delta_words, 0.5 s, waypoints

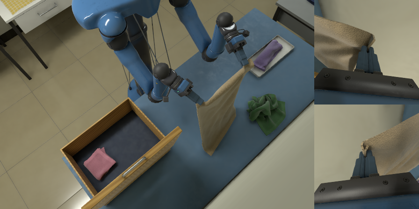R 118 1099 535, 76 42 -50, -28 90 33, 5. L 334 1063 711, 37 36 -86, 24 -93 -29, 4. Base. Camera 2425, -6 90 43, 100 7 0

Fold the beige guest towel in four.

R right 4 up 84 near 5 tipnear 6 tipright 5 close 1 L right 3 up 50 near 2 tipnear 4 tipright 3 close 4 B500500500
